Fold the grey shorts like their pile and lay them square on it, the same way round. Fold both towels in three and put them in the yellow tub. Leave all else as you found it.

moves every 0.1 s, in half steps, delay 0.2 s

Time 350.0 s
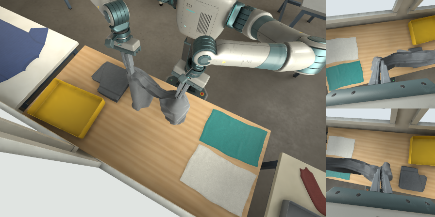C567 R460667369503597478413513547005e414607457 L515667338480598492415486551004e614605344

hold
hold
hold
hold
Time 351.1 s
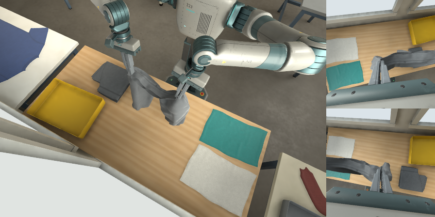C567 R460667369503597478413513547005e414607457 L515667338480598492415486551004e614605344

hold
hold
hold
hold
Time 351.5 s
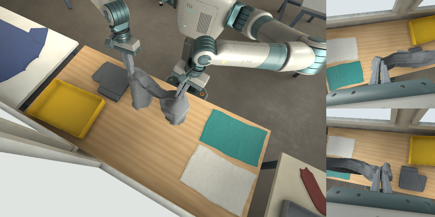C567 R460667369503597478413513547005e414607457 L515667338480598492415486551004e614605344

hold
hold
hold
hold
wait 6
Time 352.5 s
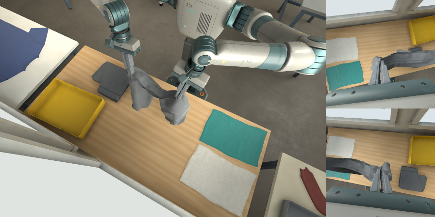C567 R460667369503597478413513547005e414607457 L515667338480598492415486551004e614605344

hold
hold
hold
hold
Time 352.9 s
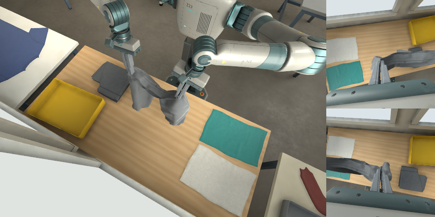C567 R460667369503597478413513547005e414607457 L515667338480598492415486551004e614605344

hold
hold
hold
hold
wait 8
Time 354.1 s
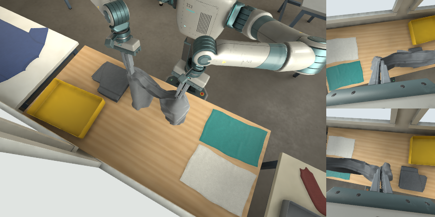C567 R460667369503597478413513547005e414607457 L515667338480598492415486551004e614605344

R509496525501494502500 L515498524497508499500
R519496547499486503500 L527498542496514500500
R525496566500482504500 L539496559495520498500
R528494572500480504500 L543494563495520498500
R528494572500480504500e490494528 L543494563495520496500
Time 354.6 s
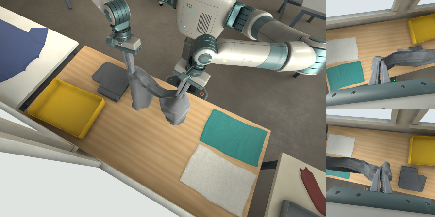C567 R462667375503597478410512541005e412607460 L518668343479597491418487556004e618605345

R526496568500480504500e490494528 L542498561496520497500
R526498565502480504500e492494527 L542498559496520497500
R526498565502480504500 L542498559496522497500
R527498567502478504500 L542498561495522496500e526492511
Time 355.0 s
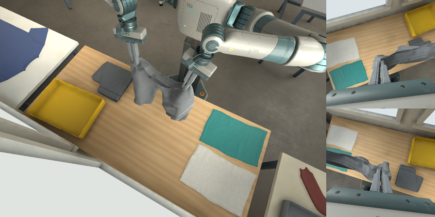C567 R467667386503597478405510531005e411605466 L526667353479597491425490566004e624604346

R527496570500478504500 L542498561495520496500e525492509
R529498571500480504500 L542500564496520497500e524492510
R530500572500480504500 L540500565496520497500
R534502570503480505500 L541504567498520496500
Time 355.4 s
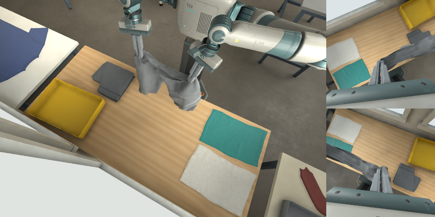C567 R472667397503597478402507519005e409605472 L533667363479597490434494575004e629602348

R534504570503480505500 L541504567497520495500
R534504570503482505500 L543506566497518495500
R534504570502482504500 L541504567498518496500
R535504572500480504500e501488518 L542504568498518496500e515488510
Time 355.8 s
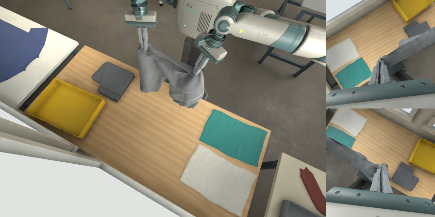C567 R478668409502598479400504508005e409604475 L540668374480597490443496582004e632601349

R533504573500480504500e503486519 L542504568498520496500e511486512
R533504573500480504500e507484517 L541504567495520496500
R530502568502482504500 L539504563495518496500
R520502549 L528504544498514496500
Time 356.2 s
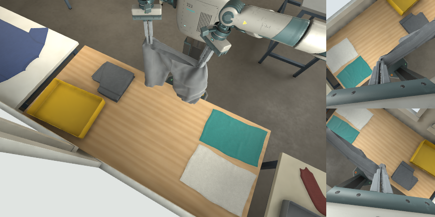C567 R483669419502598478400502498005e409601478 L546669383480598491451498587004e635599352

R510500526504492503500 L517500523
hold
hold
hold
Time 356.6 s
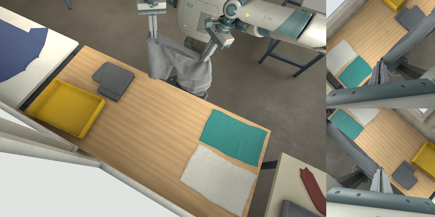C567 R487669426503598479400501491005e410600479 L550670391480598491457499590004e635598352

hold
L505498502
hold
hold
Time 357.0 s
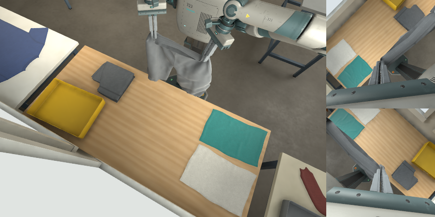C567 R487669426503598479400501490005e410600479 L550670390480598492458499591004e636598353

hold
hold
hold
hold
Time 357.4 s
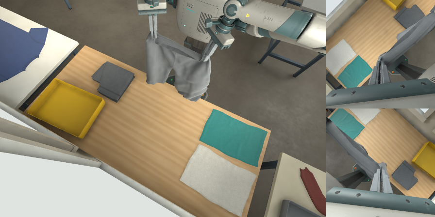C567 R487669426503598479400501490005e410600479 L550670390480598492458499591004e636598352

hold
hold
hold
hold
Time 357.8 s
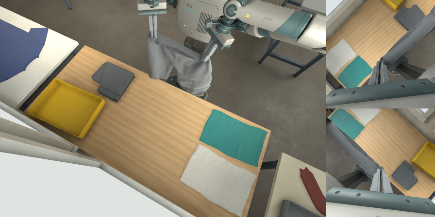C567 R487669426503598479400501490005e410600479 L550670390480598492458499591004e636598352

hold
hold
hold
hold
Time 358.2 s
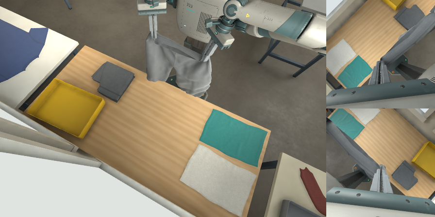C567 R487669426503598479400501490005e410600479 L550670390480598492458499591004e636598352

hold
hold
hold
hold
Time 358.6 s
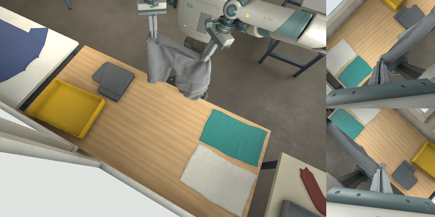C567 R487669426503598479400501490005e410600479 L550670390480598492458499591004e636598353

hold
hold
hold
hold
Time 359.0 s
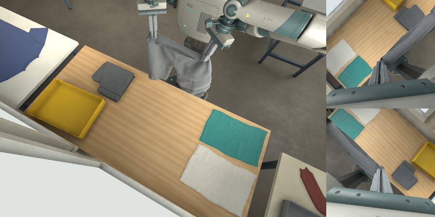C567 R487669426503598479400501490005e410600479 L550670390480598492458499591004e636598353

hold
hold
hold
hold
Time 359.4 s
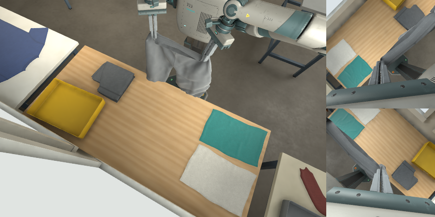C567 R487669426503598479400501490005e410600479 L550670390480598492458499591004e636598353

hold
hold
hold
hold
